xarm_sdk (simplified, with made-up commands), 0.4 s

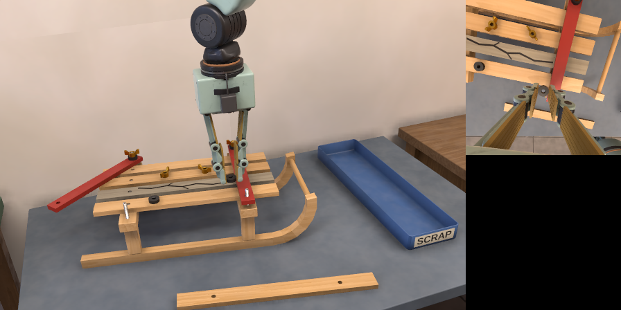R 678 227 217, -1 0 -100, -45 -89 1, 25. Base. Camera -97 773 764, 72 -52 -47, -61 -79 -5
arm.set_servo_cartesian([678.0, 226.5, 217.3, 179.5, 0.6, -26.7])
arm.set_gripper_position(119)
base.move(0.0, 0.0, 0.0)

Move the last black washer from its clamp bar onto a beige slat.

arm.set_servo_cartesian([706.9, 241.6, 178.1, 180.0, 0.3, -26.7])
arm.set_gripper_position(0)
